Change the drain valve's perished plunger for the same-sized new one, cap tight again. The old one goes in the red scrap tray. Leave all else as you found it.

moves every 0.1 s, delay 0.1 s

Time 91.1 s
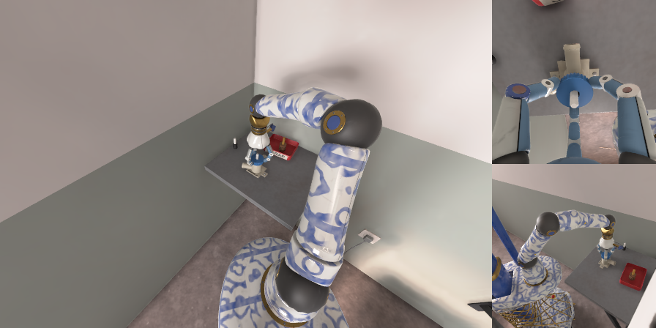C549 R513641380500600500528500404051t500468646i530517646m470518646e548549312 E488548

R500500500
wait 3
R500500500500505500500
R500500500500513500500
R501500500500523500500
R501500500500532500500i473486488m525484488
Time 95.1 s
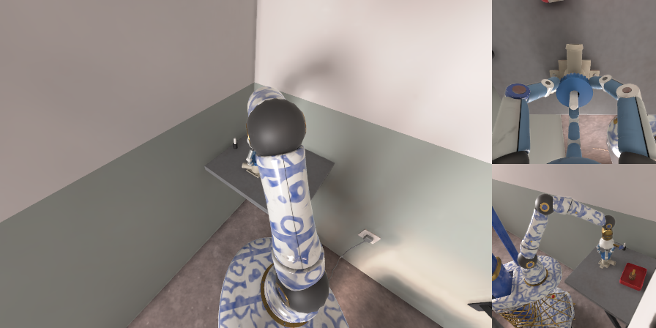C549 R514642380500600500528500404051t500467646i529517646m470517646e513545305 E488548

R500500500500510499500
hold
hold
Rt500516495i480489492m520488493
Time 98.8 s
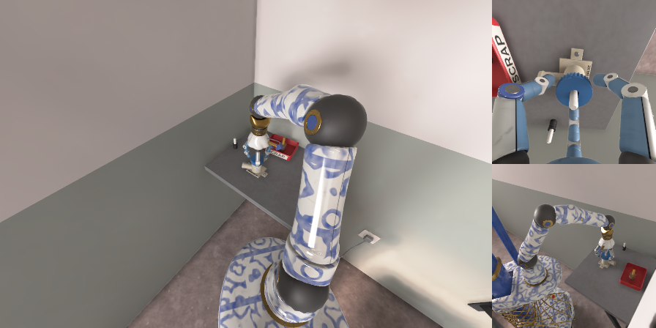C549 R513642379500600500416500446068t500459646i536521646m463521647e539546309 E488548

R500500500499445500500
R500500500499447500500
R500500500500454500500e514505504
R500500500500463500500
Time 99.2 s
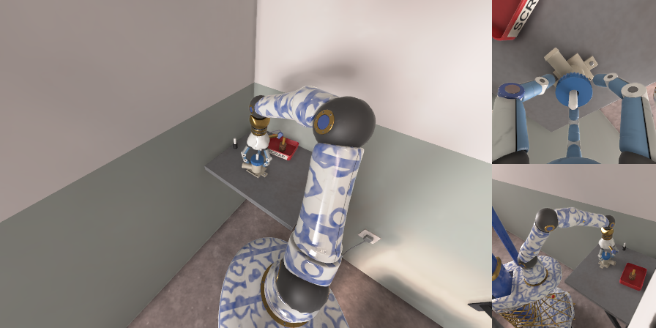C549 R513642379500600499481499402068t500459646i536521646m463521647e544548311 E488548

R500500500500473500500
R500500500500481500500
R500500499500490500500
hold
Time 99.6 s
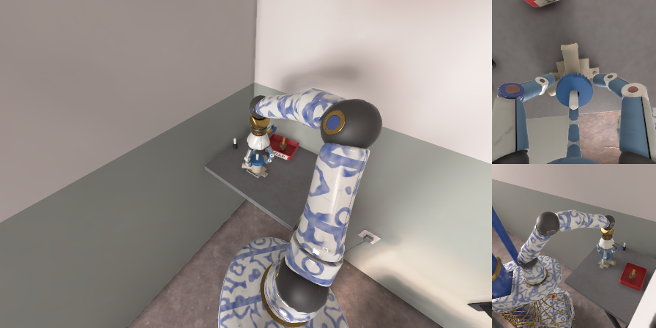C549 R513642379500600500526500403068t500459646i536521646m463521647e548549312 E488548

hold
R500500500500501500500t500502501i498499501m503499500
Rt500504501i496498501m505497500
R500499500500501500500t500504500
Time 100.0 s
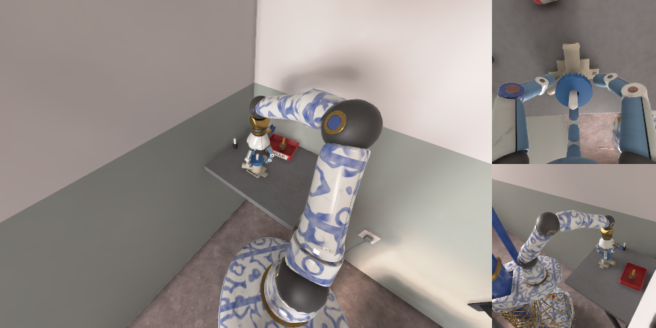C549 R513642379500600500528500404067t500459646i536521646m464521647e548549312 E488548

Rt500505500i496497500m505497500
R500500500500502500500t500506500i495497500m505497500
R500500500500505500500i495497500m505497500
R500500500500510500500t500500499i498499500m501500500
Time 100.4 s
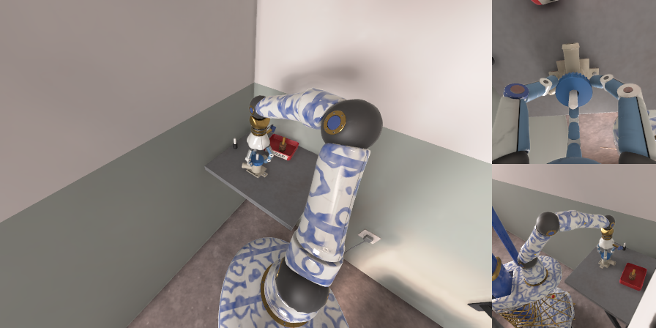C549 R513642379500600500526500403055t500464647i531518647m469518647e548549312 E488548

R501500500500517500500t500508497i489494496m511493496
R501500500500528500500t500517494i479489491m520487491
R500500500500537500500t500524492i472485487m528483486
R500499500501545500500
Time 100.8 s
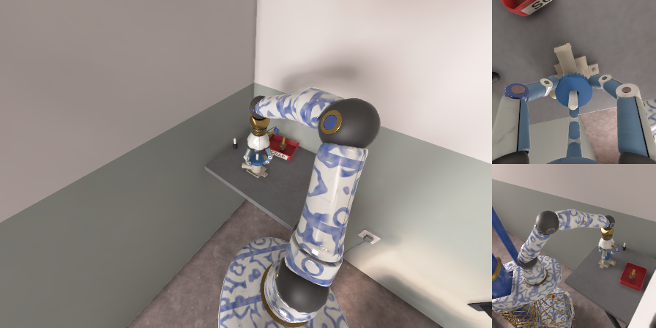C549 R513642379500600499499499400052t500466646i530516646m471517647e546549312 E488548

R500499500501550500500t500522492m527483487
R500499500500553500500
R500499500500553500500
R500499500501553500500
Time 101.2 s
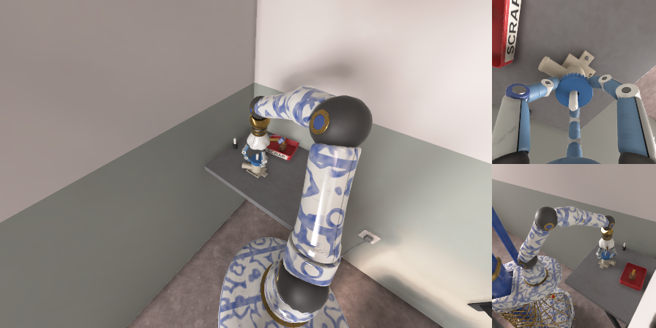C549 R513642379500600500433500426051t500467646i529516646m472518646e541547310 E488548

R500499500501552500500
R500499500500552501500
R500499500500553501500
R500499500501552500500
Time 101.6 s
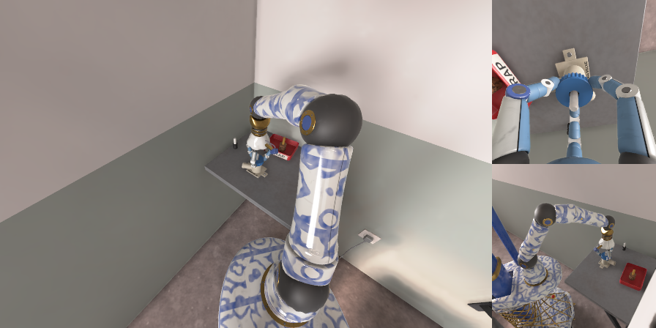C549 R513643379500600500400500496051t500467646i529516646m472517646e536545309 E488548

R500499500501552500500m526482487
R500499500500553500500
R500499500500553500500
R500499500500553500500
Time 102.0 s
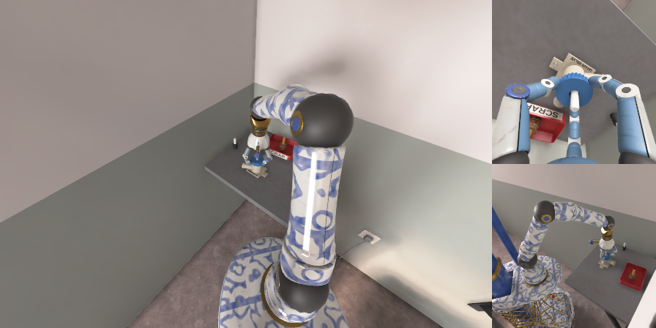C549 R513643379500600500427500569051t500467646i529516646m472517646e532545308 E488548

R500499500501552500500i472487488m526482487
R500499500501552500500
R500499500500552500500
R500499500500552500500
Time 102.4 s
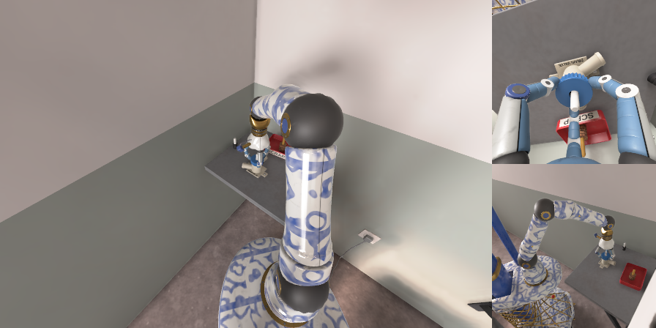C549 R513643379500600500499500600051t500467646i529517646m471517646e528544307 E488548

R501499500501553500500
R501499500501552500500
R501499500500553500500
R500499500500553500500
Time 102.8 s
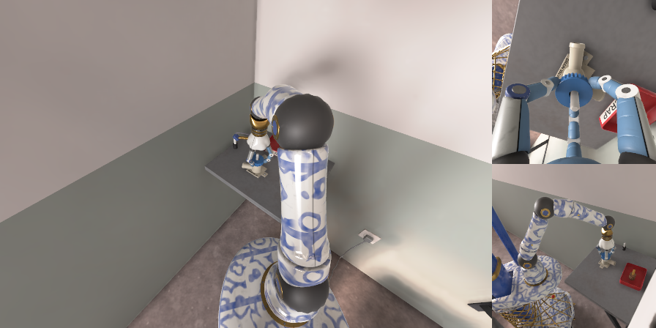C549 R513643379500600500570500571051t500467646i529517646m471517646e524544307 E488548

R500499500501552500500
R501499500501552500500
R501499500500553500500i474485488m527482486
R500500500500553500500
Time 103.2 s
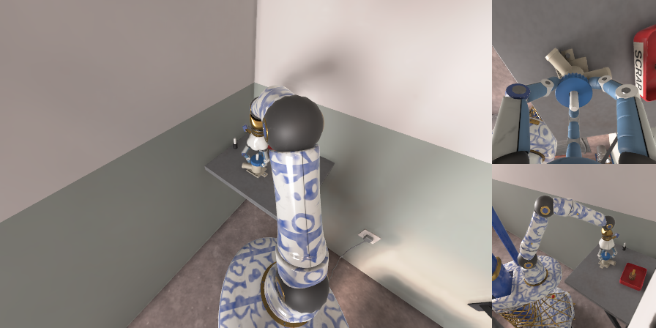C549 R513643379500600500600500500051t500467646i528517646m471517646e520545306 E488548

R500500499500552500500
R500499499500552500500
R500499500500552500500
R500499500500545500500e495501499
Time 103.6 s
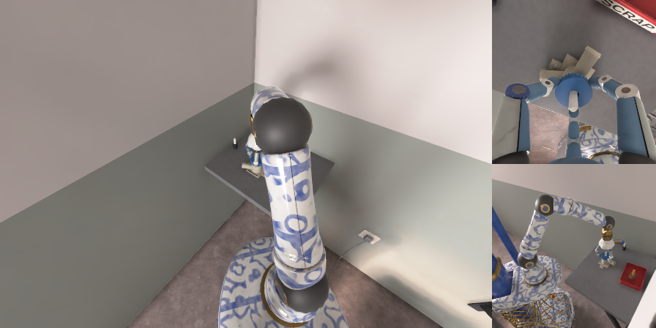C549 R513643379500600500569500428050t500467646i529517646m471517646e515545306 E488548

R500499500500537500500
R500499500500528500500
R500499500500519500500
R500499500500510500500
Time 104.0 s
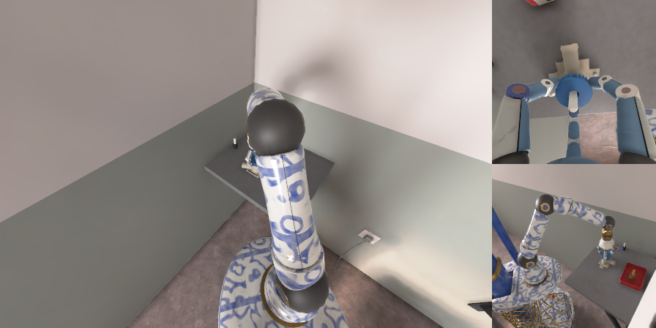C549 R514643379500600499519499402050t500467646i529517646m471517646e513546306 E488548

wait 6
R500498500
hold
hold
Rt500511497i486492496m514490495
R500498500501499500500t500499500i499500500m501500500
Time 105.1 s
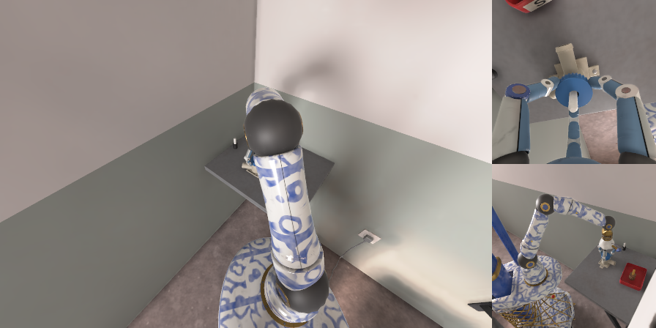C549 R514643379500600499511499401051t500467646i529517646m471517646e512546306 E488548

Ri501500500m499500500
R500499500500499500500t500499500i501500500m499500500
R500499500500497500500t500499500i501500500m499501500
R500499499500493500500t500498500i502501500m498501500
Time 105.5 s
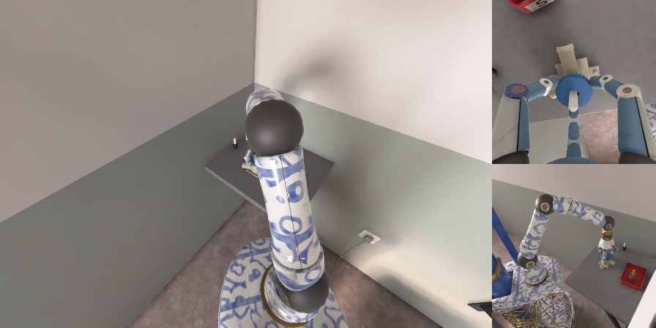C549 R514643380500600500512500401055t500465647i531518647m468518647e512546306 E488548

R500500499500484500500t500493500i506503500m495503500
R500500500500474500500t500494500
R500500500500463500500t500496500
R500499500500454500500
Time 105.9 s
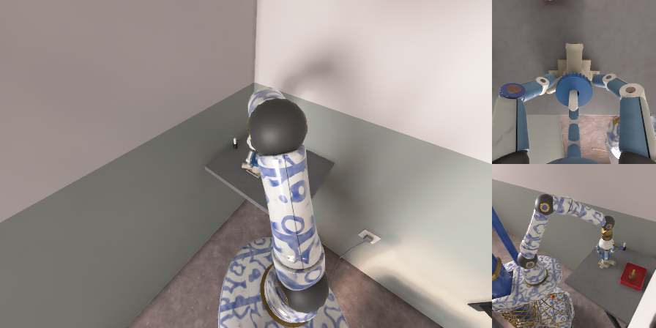C549 R513643379500600500542500409066t500459647i535521647m464520647e514545305 E488548

R500499500500449500500
R500500500500447500500
R501500500500445499500
R500500500500445499500
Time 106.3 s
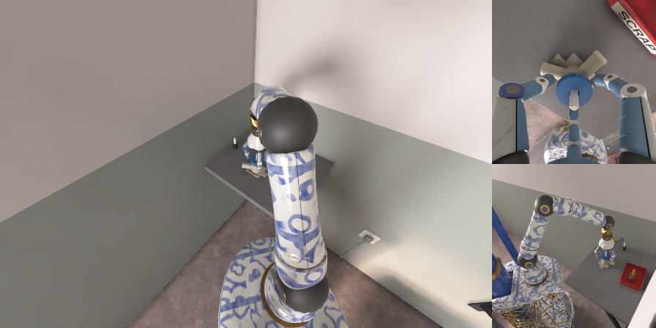C549 R513643379500600500594500465068t500458647i536521647m464521647e518545306 E488548

R500500500500445500500
R500499500499445500500
R500499500499446500500
R500500500500446500500
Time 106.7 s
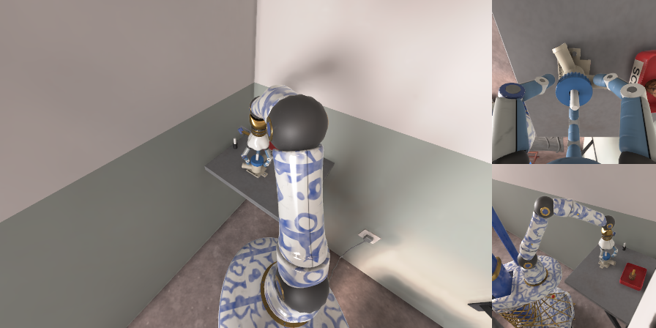C549 R513643379500600500589500546068t500458647i536521647m464521647e522544306 E488548

R500500500500445500500
R500499500500445500500
R500500500500445500500
R500500500500445500500
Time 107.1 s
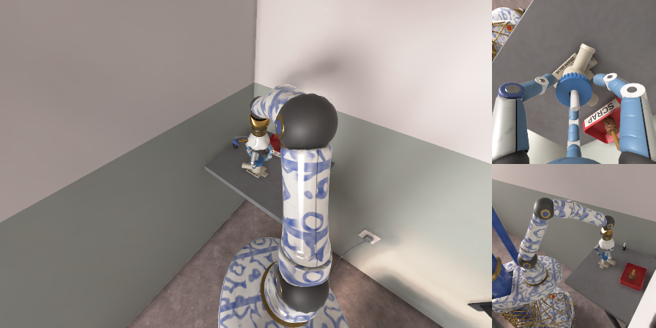C549 R513643379500600500526500596068t500458647i536521647m464521647e526544307 E488548

R500500500499445499500
R500500500499445499500
R500500500500445500500
R500499500500445500500e513501502
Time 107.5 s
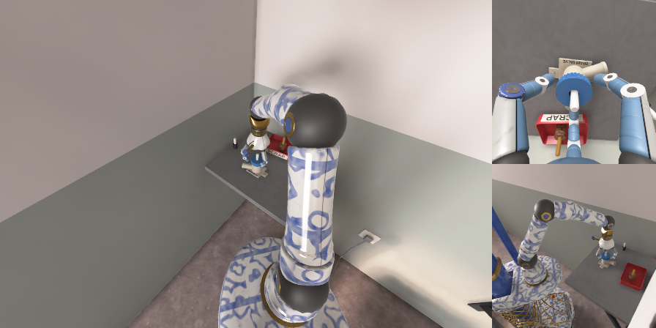C549 R513643379500600500446500584068t500458647i536521647m464521647e530544308 E488548

R500499500500445500500
R500500500499446500500
R500501500499445499500
R500500500500445499500
